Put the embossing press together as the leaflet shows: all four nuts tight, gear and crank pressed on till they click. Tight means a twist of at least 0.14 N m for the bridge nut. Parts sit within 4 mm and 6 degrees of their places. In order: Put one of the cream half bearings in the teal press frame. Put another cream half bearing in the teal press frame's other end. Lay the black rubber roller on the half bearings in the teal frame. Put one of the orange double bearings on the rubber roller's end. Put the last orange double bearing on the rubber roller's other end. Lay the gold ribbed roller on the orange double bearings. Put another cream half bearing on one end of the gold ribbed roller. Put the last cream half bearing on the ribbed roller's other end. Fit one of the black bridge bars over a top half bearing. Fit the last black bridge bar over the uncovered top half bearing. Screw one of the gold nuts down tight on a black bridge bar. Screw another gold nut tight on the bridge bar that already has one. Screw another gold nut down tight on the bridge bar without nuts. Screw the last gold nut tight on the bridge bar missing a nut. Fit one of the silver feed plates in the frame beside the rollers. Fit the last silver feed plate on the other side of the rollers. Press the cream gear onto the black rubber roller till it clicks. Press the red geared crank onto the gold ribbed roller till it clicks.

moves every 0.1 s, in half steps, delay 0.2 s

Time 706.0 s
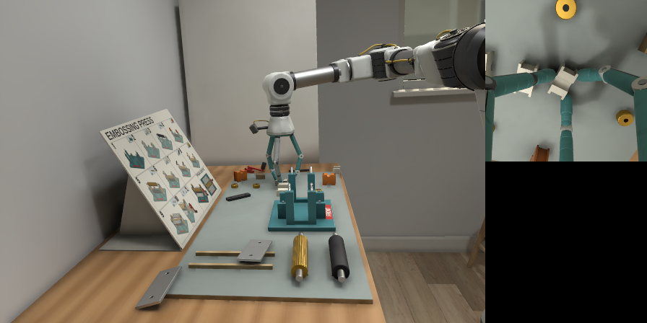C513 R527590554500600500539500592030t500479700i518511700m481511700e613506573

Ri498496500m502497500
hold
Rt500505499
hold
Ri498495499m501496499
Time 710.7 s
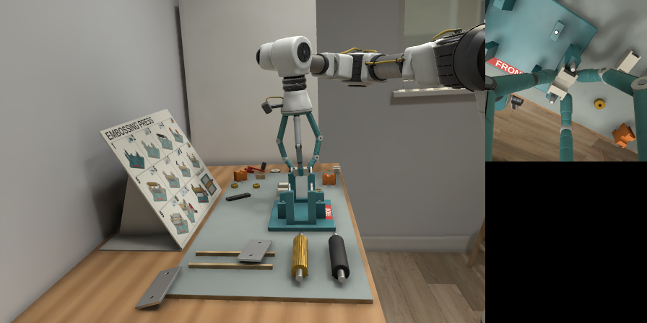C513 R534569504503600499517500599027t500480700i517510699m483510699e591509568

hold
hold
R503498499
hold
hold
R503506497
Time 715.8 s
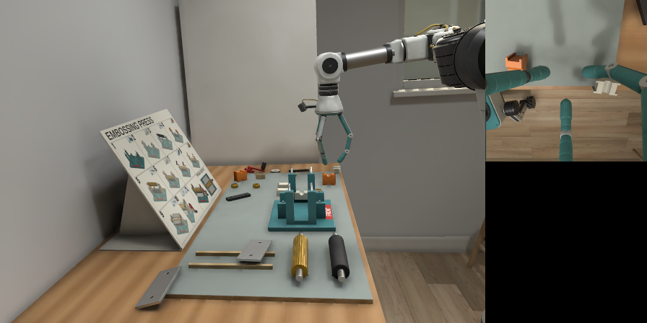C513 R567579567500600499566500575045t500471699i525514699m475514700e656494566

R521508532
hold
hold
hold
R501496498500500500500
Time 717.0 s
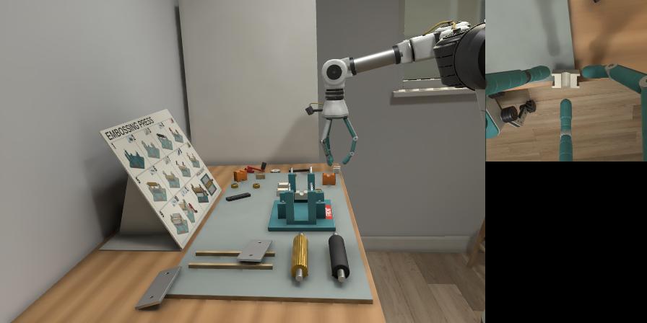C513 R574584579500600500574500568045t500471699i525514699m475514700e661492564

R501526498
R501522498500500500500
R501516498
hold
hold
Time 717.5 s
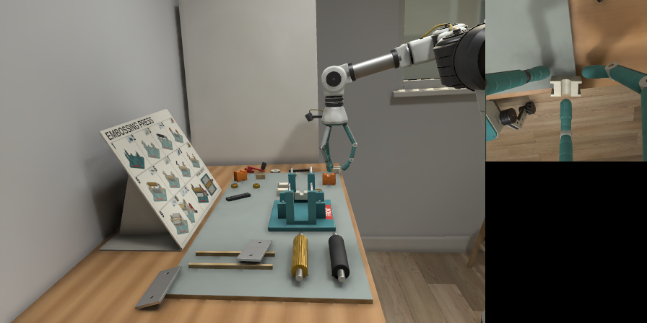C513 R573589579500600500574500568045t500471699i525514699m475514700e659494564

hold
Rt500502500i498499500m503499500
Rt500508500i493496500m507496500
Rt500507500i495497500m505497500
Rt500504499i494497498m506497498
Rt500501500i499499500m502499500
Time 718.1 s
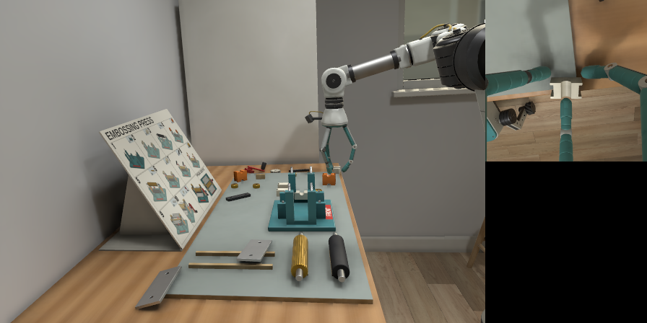C513 R573590579500600500574500568039t500474699i523513699m478513700e659494564

Rt500504500i496498500m504498500
Rt500503501i502501501m499501501
Rt500499500
Rt500502499i495498498m506496498
Rt500504499i493496498m507495498
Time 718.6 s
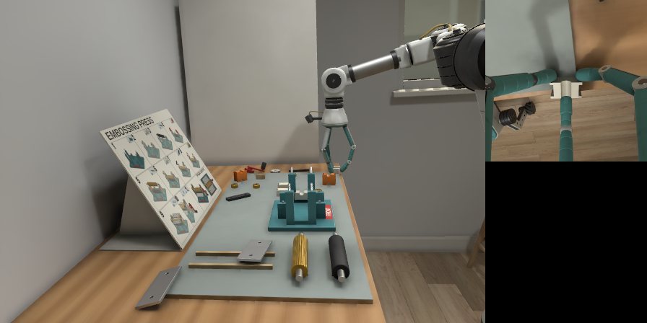C513 R573590579500600500574500568029t500480699i518510699m481511700e659494564

hold
Ri496499499m507496498
Ri497501500m506496498
hold
hold
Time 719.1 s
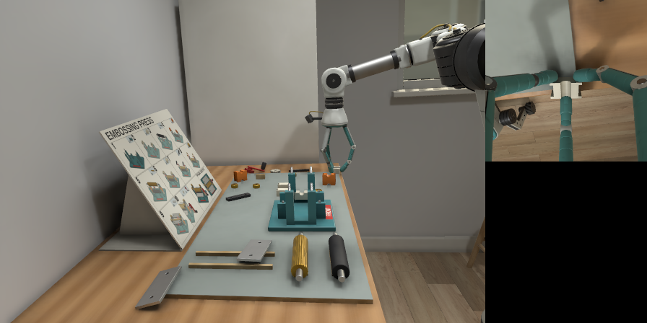C513 R573590579500600500574500568025t500481699i516508698m482510699e659494564

R501490498
R500482494
R495466482500494500500
R487454462498486499500
R474444433498472499500t500502499i496502499
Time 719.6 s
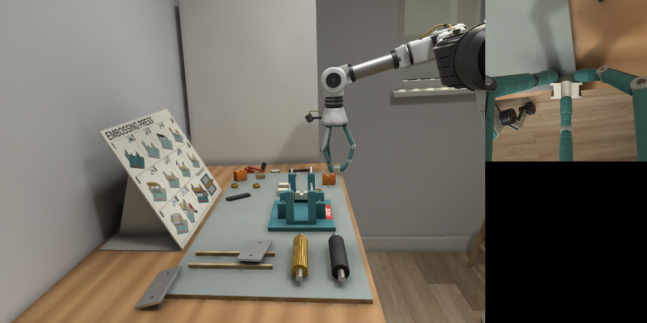C513 R573589579500600500574500568026t500482699i516508699m482511699e659494564

R461442405497460497500e468508515
R451442379497448497500e453514521
R443444364495442496500i497498499e433520526
R440446354495438496500e417522530
R440446350495438496500e398524530
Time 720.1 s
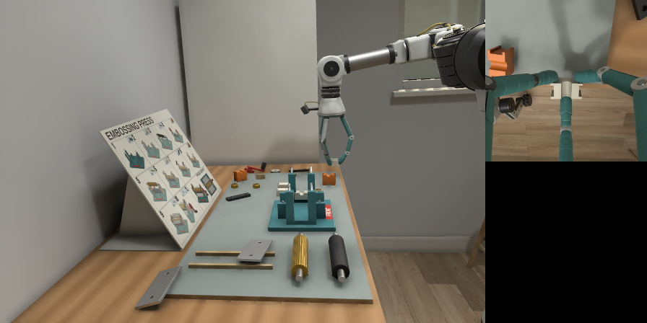C513 R568579566501600499559501581026t500482699i515509699m481511699e656494566

R440446348495436496500e388526529
R440448348495436496500
R440448348495436496500
R440448348495436496500
R441448346492436498500e329534497
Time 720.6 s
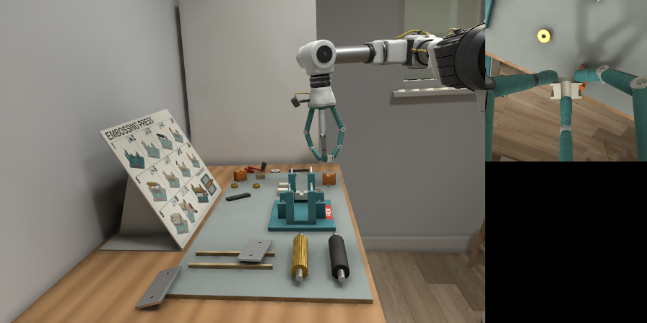C513 R556569537505600497520502598025t500482699i516508698m482510699e635499572

R440450348492438498500e320530479
R441456346494438498500e318526466
R441468346495436496500i496501500e313522447
R439480344495434496500
R439490344495434496500
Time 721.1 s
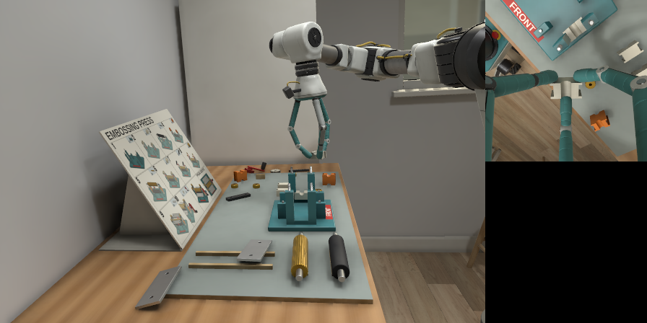C513 R544560507508600496476506597025t500482699i516508698m482510699e599506570

R441498346492436498500e346508412
R445506354492440498500e365496410
R454510378494450498500e397494422
R466516405496462501500
R479516441497476501500
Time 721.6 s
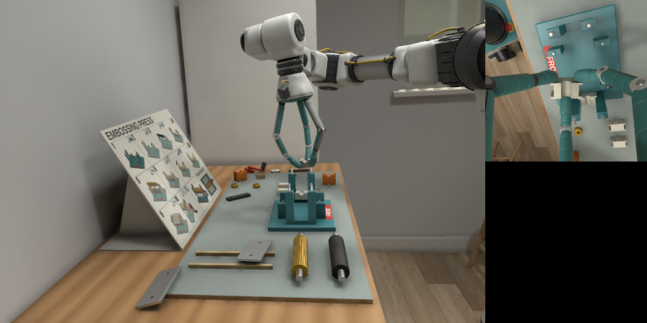C513 R532558477513599497437511577026t500482699i516508699m482510699e563508554

R492514468497486501500
hold
hold
hold
Ri496499499
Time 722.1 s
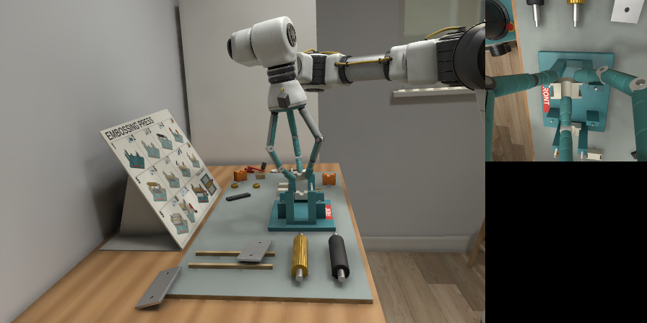C513 R527561464514599498424512564026t500482699i516508699m482510699e553509544

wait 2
R503500499501500503500
R503504499501500504500
R503510497
R503518497501502504500
R503522497
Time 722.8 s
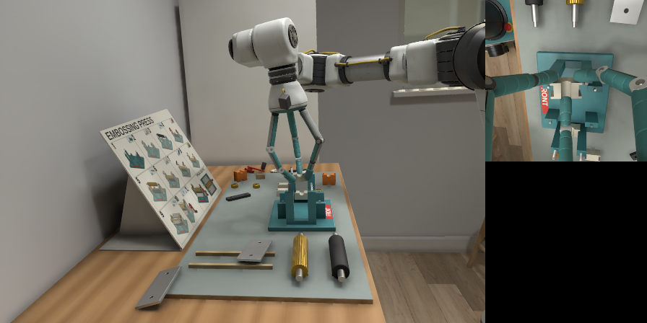C513 R527562464512599497424511564025t500482699i516508699m482510699e553509545

R501524498
R501520498
R501516498
hold
R499504497
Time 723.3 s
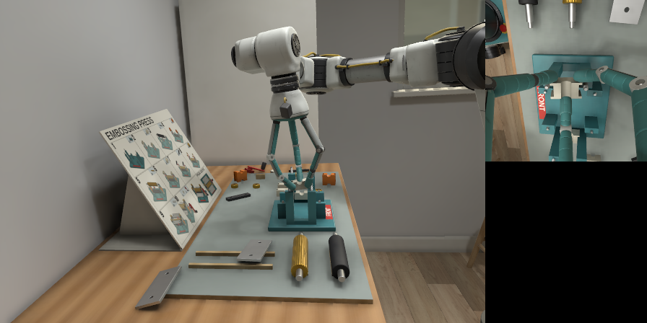C513 R527566464511599498424510564025t500482699i515508699m482510699e554511545

R499502497501500504500
R501500498502500507500
R505502497503500511500
R507502498503500516500
R508504496503500518500
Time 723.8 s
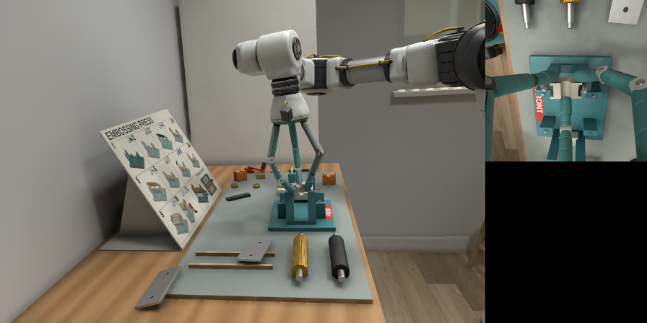C513 R526568464509600498424508564025t500482699i515508699m481510699e554511545

R508506496503500518500
R508506496502500513500
R507506498501500509500
hold
hold
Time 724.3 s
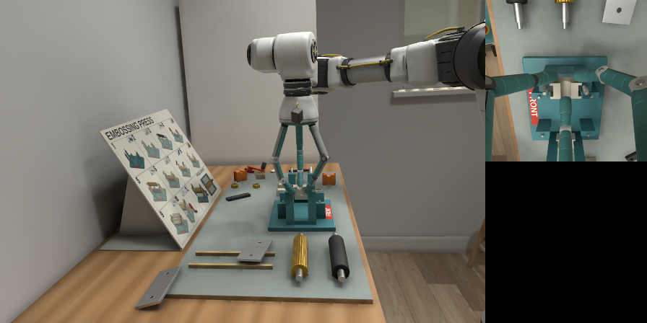C513 R526569464498600500424499565025t500482699i515508699m481510699e556511547

hold
hold
R501506496
R503516497
R503530497
R503540499
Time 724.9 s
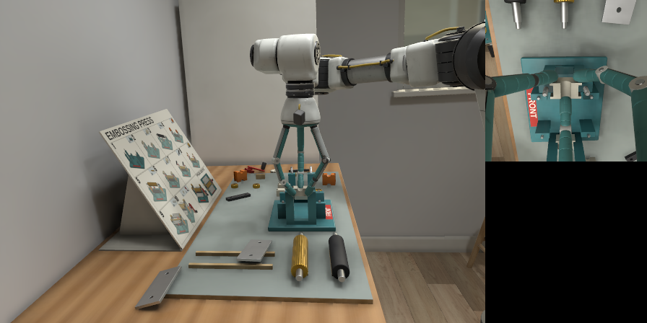C513 R527570464497600500424498564025t500482699i515508699m481510699e556511547

R503546499
R503550499
R501548498
R503544499m505496499
R501532496
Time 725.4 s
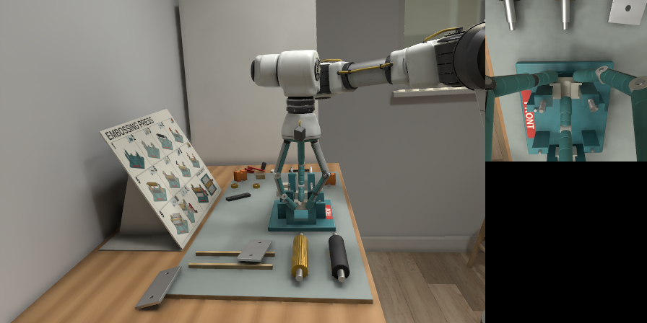C513 R527579464497600500424498564025t500482699i515508699m481510699e557515548

R503522497t500501500i497500499m504497499
Ri499500500m502499500
Rt500499500i501500500m500501500
Rt500498500i501501500m499501500
Ri502501500m498501499
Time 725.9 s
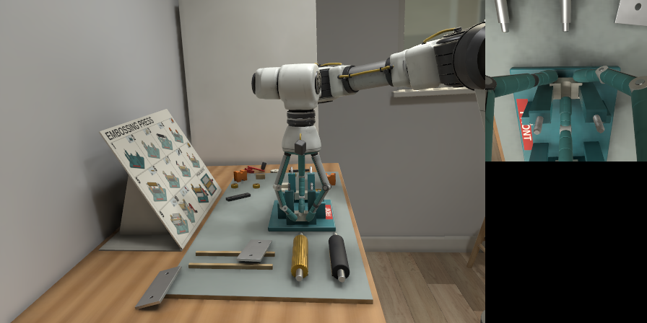C513 R527584464497600500424498564026t500482699i515508699m481510700e558518548

Rt500497500i503502500m498501499
R501498498t500495500i506504500m496502500
Rt500495500i506504500m498502500
hold
Rt500498500i502502500
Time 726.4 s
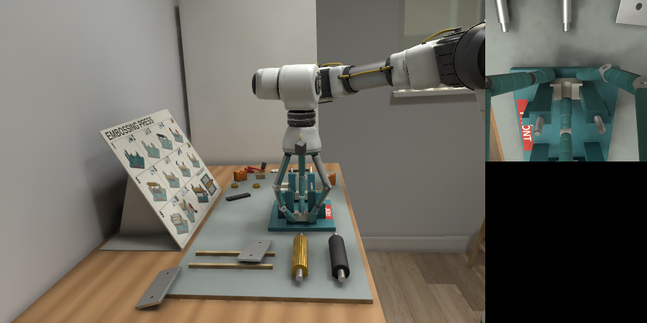C513 R527585464497600500424498564036t500476699i520511699m477513699e558518548

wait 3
R503490499
R503480499
R503462499
R503444499e497472501
R503428497e496464501
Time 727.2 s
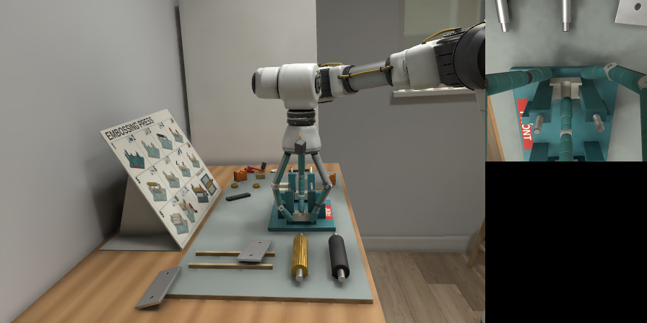C513 R527584464497600500424498564041t500473699i524513699m477513699e558518548

R501416496
R504412489500496500500
R506416477500492500500t500496500i503502500m496502500
R512434451503484499500t500493500i506504500m493503500
R516460425503474499500m494503500
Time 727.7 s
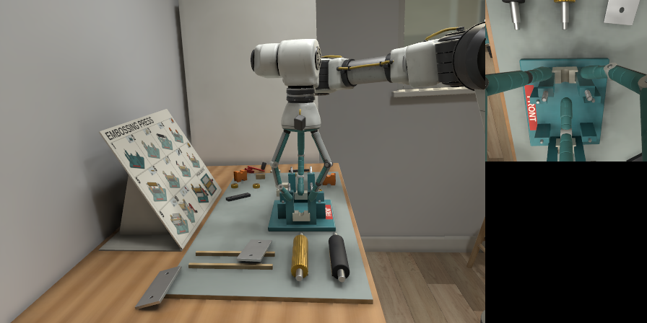C513 R527570464497600500423498564041t500473699i524513699m477514699e556511547

R523496396501464496500
R527528378501458498500
R528556368501454498500
R529570366501454498500
R528574376501456498500e445538398
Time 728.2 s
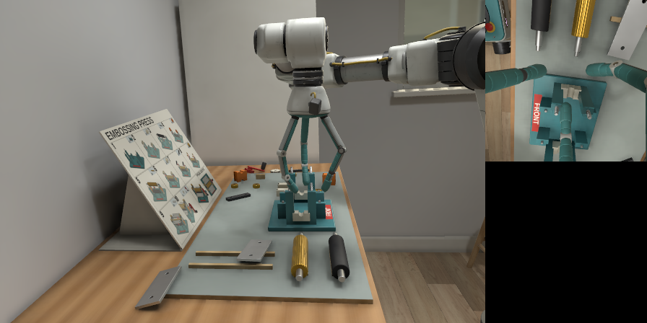C513 R530564450498600500413498549055t500466699i530517699m471517699e544509535

R527568391499460497500
R521552416498470499500
R517536440498478499500
R509520465
hold
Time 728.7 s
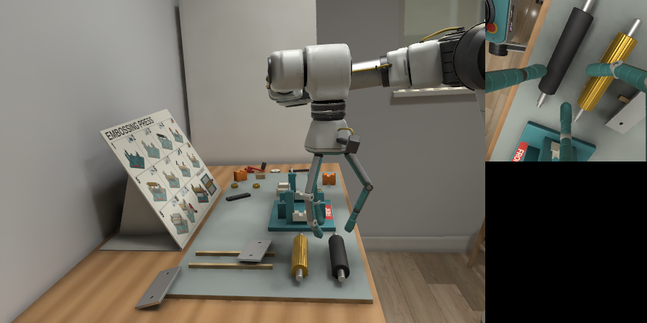C513 R535578426500600501403500522055t500466699i530517699m471517699e533516514

hold
hold
hold
R500502500
R500510500
R500520500
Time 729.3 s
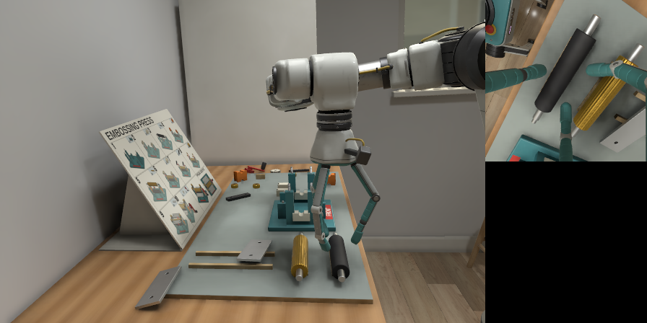C513 R536581422500600500402500517055t500466699i530517699m471517699e532518510

R500530500
R500534500
R500536500
R501530498
R503522499
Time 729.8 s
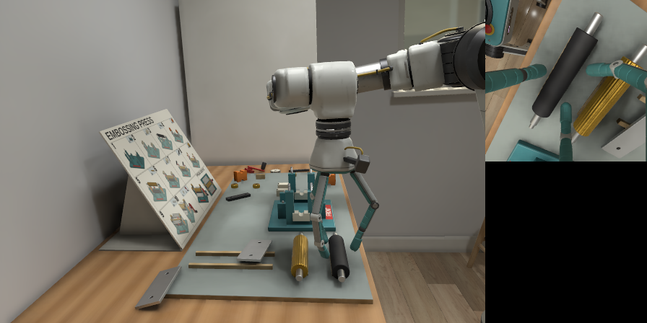C513 R535585422500600500402500517055t500466699i530517699m471517699e532520511

hold
hold
hold
Rt500502500i498499500m502499500
Rt500507500i493496500m507496500
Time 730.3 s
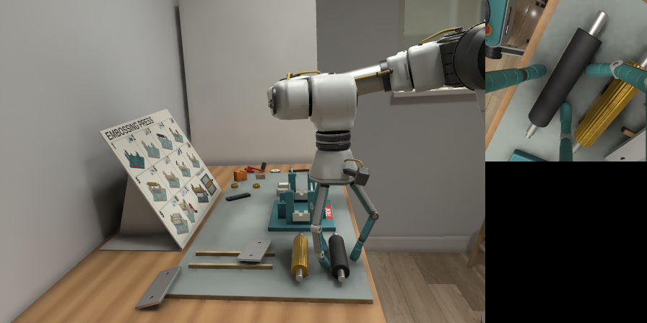C513 R535589423500600500402500517055t500466699i530517699m471517699e533522511

Rt500511500i490494500m510494500
Rt500500501i499499500m501499500
Rt500504499i494496498m507496498
Rt500510497i487492496m514492496
Rt500518495i478487493m522487493
Rt500517495i483489494m517488494
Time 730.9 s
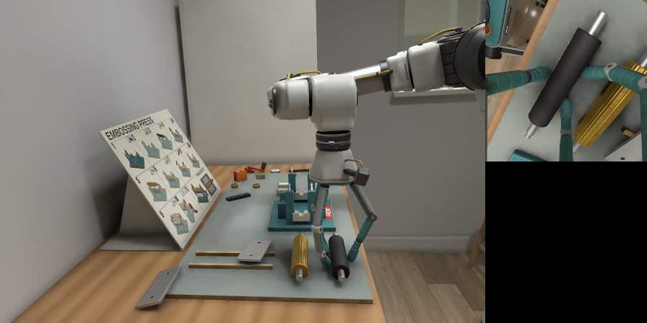C513 R535589423500600500402500517042t500472699i523514699m477513699e533522511

Rt500519495i488488495m512488495
Ri492488497m508487496
Rt500518496i493487497
Rm508486496
Ri493486496m507485496
hold
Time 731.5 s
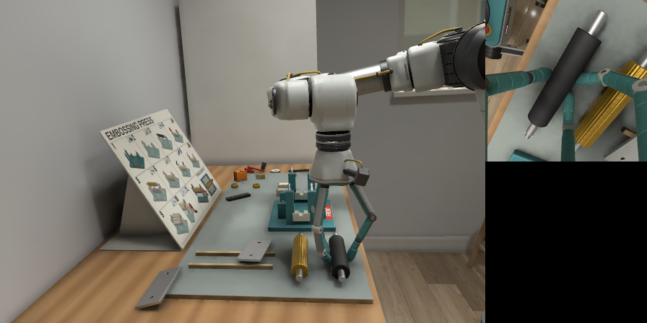C513 R535589423500600500402500517028t500474699i513511698m487511697e533522511

R503492497t500518495i494485496
R503482499
R503464503i487490495m513489495
R500444513501500503500
R498424533501500504500
R497408556501500509500i490489495m512488494
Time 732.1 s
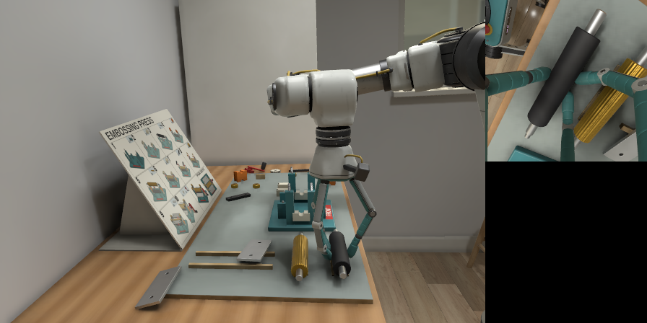C513 R535587423500600500402500517027t500474699i513511697m487511698e533521511

R495398580501500511500
R494394601502500513500
R494400614501500515500
R493410624503500518500i492488495m510487495
R493428632505500518500
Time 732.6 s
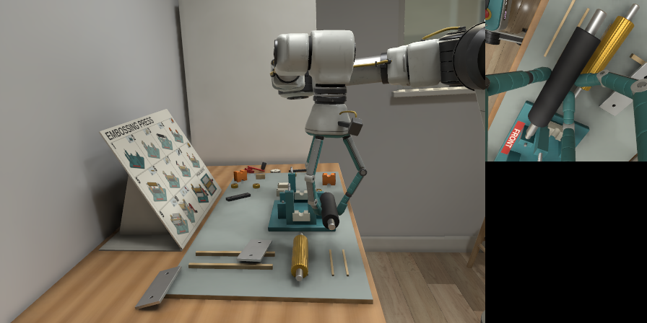C513 R533569437493600500402493517026t500474699i511511697m488511697e536511522

R492448640505500518500
R490468648506500519500
R490484648506500519500
R491498636506500519500e644498606
R493508613507500517500i492487496m509486495e632500587
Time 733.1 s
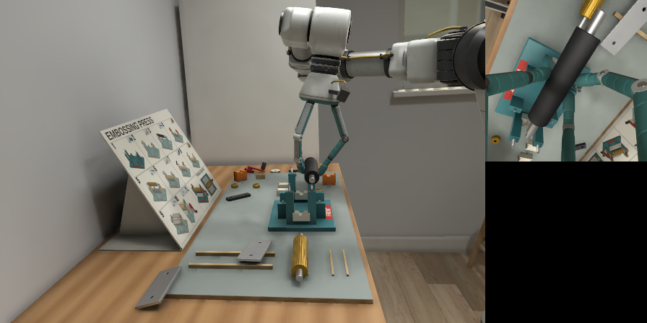C513 R530557465480598501403480517026t500474699i511511697m488511697e555504546

R495516580
R497522549504502508500
R499522523
R501516509
R502508501502500501500
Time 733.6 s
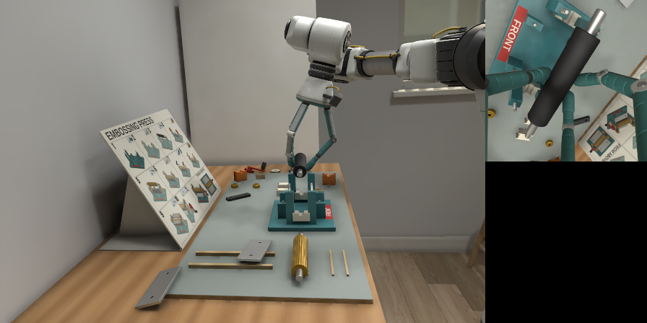C513 R528560484471596504406471516026t500474699i511510697m488510697e577504562

Ri493487496
hold
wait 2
R505500497
R507504498i494487496m508486495
R507514498
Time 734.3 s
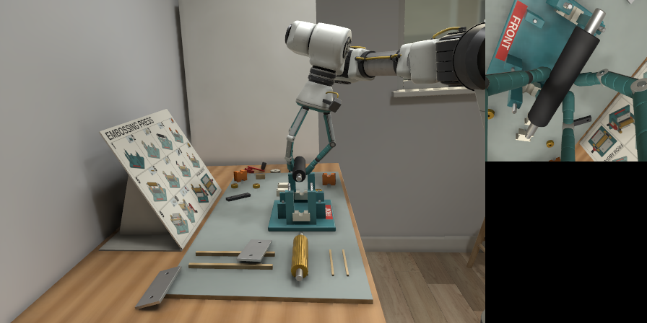C513 R528562485471595505406470516026t500473699i512510697m488510697e579505563

R507524498502502501500
R505538497
R503546497504500499500
R503552497507500498500
R503552497m507486496
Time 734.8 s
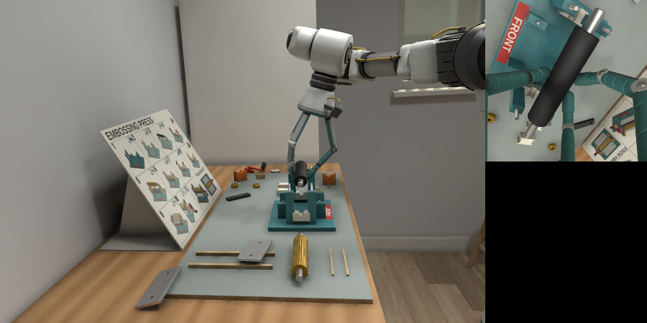C513 R528566485471595506406470517026t500473699i512510697m488510697e579507563

R503548497504500499500
R503538497504500501500
R503528497
R502516494
R502508494500500500500
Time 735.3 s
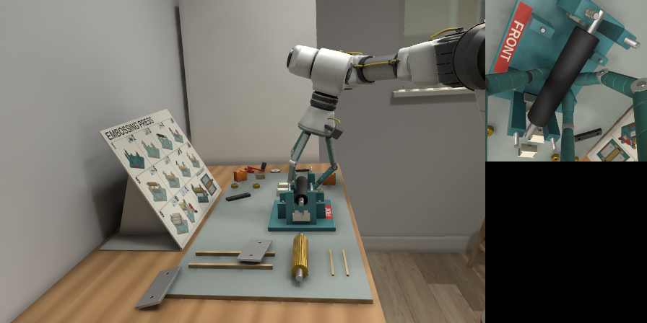C513 R529576485471595509406470516026t500473699i512509697m488510697e577511562

R502504492498500499500i495487497
R502502494496500501500
R501502496494500500500
R503504499491500501500m506485496
R502506501491500501500
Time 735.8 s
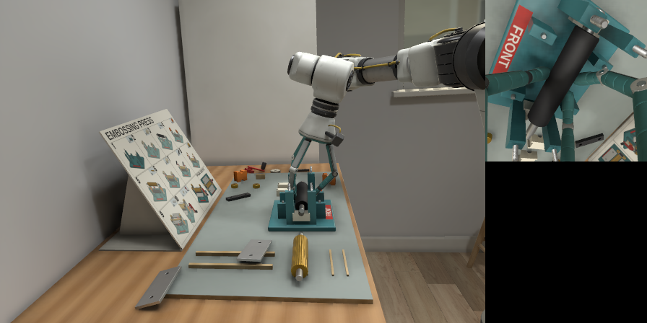C513 R528579484471595509406470516026t500473699i512509697m488510697e577512562

R504508501493500502500
R502510501
R504510501497500501500
R502508501t500515496i496492497m505491497
Rt500505499i499497499m502496499
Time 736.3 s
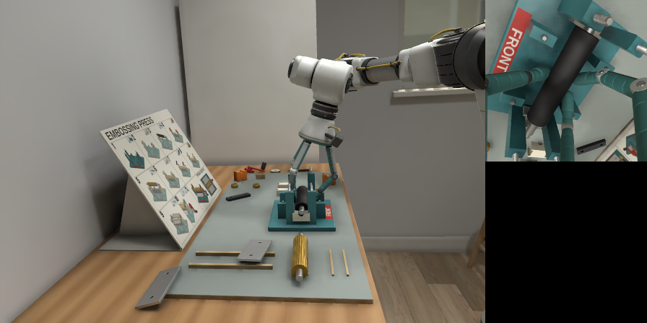C513 R528581484470595504406470517026t500473699i512509697m488509697e581512564

Rt500499500i501500500m499500500
Rt500499500i501500500m499500500
R503498497t500499500i502501500m498501500
Rt500498500i503501500m498501500
Rt500495500i508503501m492503501
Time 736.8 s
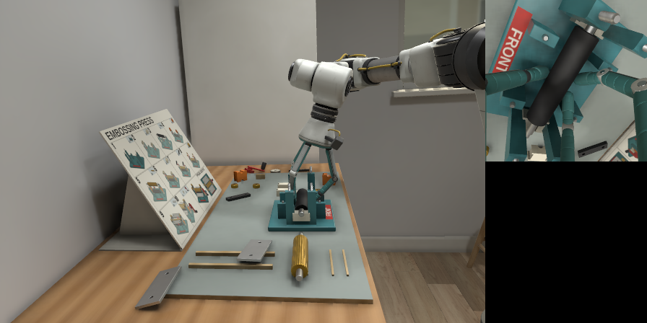C513 R528583485470595503406470518029t500470700i513510697m487510697e583512564

Ri512505501m488504501
Rt500499500i510504502
Rt500502500i506502501m494502501
Rt500504500
hold
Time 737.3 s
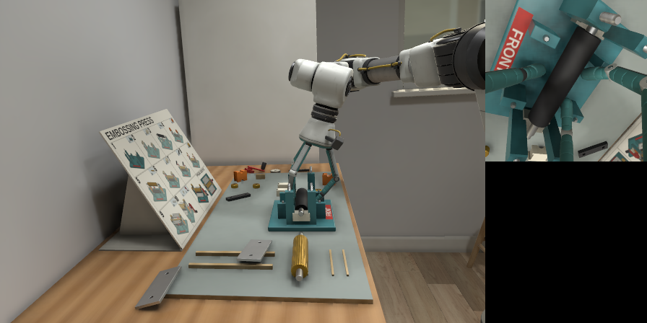C513 R529583485470595503406470518048t500466700i524515699m476515698e583512564

Rt500501500
Ri501500500
hold
R503498499m499500501
hold
Rm498501501
R503498497m498501500
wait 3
R503490499
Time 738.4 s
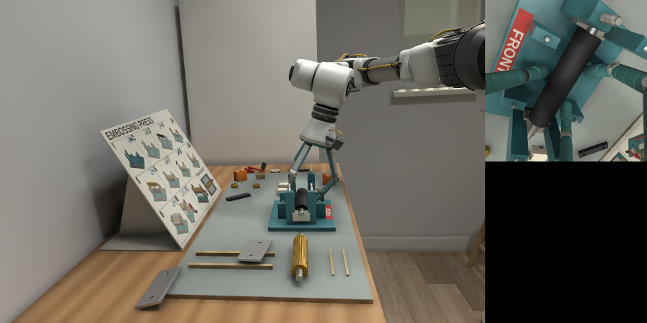C513 R529583485470595503406470518049t500469700i527515699m474515700e583512564

R503482499m498501500
R503462499
R503446499m498501500
R501428498m499500500
R503418499500502500500m501499500e503468503
R507416511498510499500
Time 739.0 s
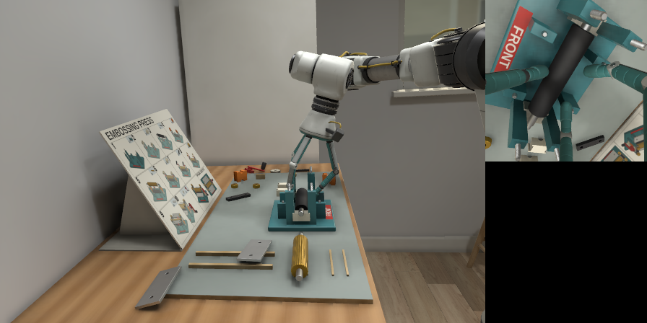C513 R529577485470595503406470518050t500469700i527515699m472516699e583511565

R517424526495522496500t500502500i498499500m502499500
R531438552490542492500t500504499i496498499m504498499
R542454579486560491500t500509498i489494498m511494498
R553476601485576489500t500502500i498499500m503499500
R559494616483588488500t500497501i503502501m498501501
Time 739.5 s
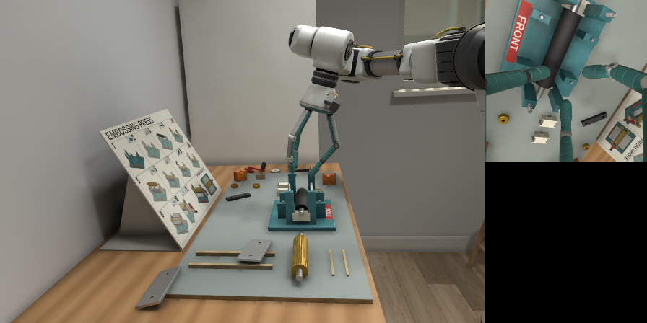C513 R532563490473596504409473532044t500472699i524514699m475514699e586505566

R565514624481594487500t500495501
R566528627481596487500
R566540627483598486500
R566548627485598487500
R565552629488598486500e638484488
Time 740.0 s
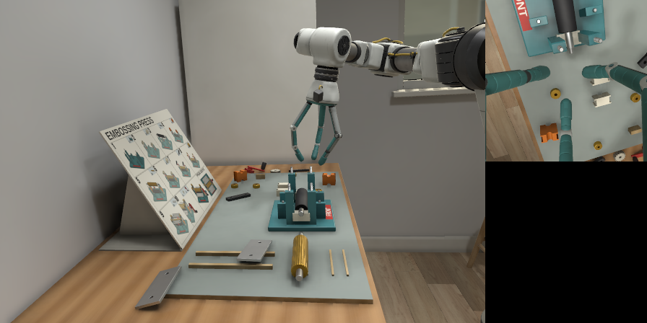C513 R544564514484599505443487581045t500471699i525515699m476514699e614503573

R566552627488596486500
R562550619489590488500
R556544607491580489500
R543534581494562492500
R530522556496544494500
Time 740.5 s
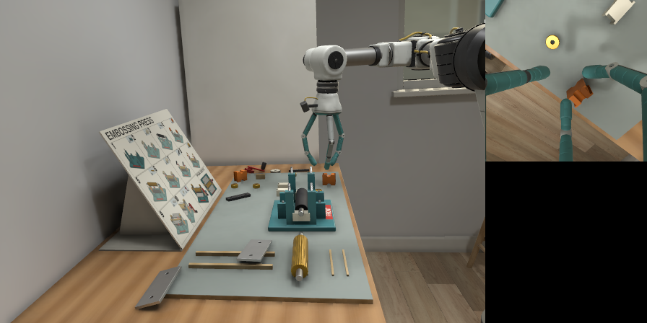C513 R557575539496600502504499600045t500471699i525515699m475514699e641499571

R517512531
R510504514501512498500
hold
hold
hold
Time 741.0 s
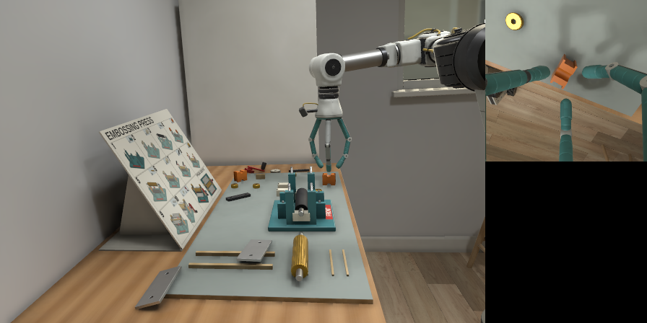C513 R562579548500600500529501596045t500471699i525515699m475514699e649497569

R501502498
R499508497
R499516497
R497524497e495508503
R499528497
R499528497
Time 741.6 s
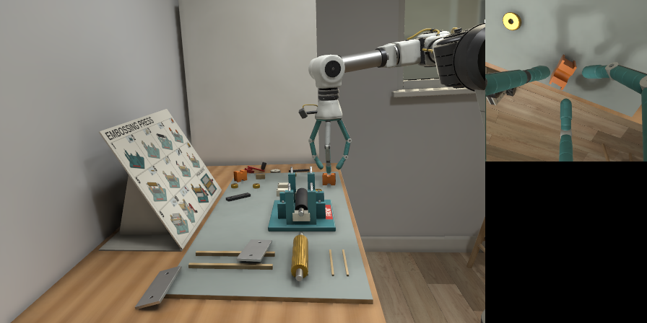C513 R562580548500600500529500596045t500471699i525515699m475514699e648497569

R501522498500500500500
R501516496
hold
hold
hold
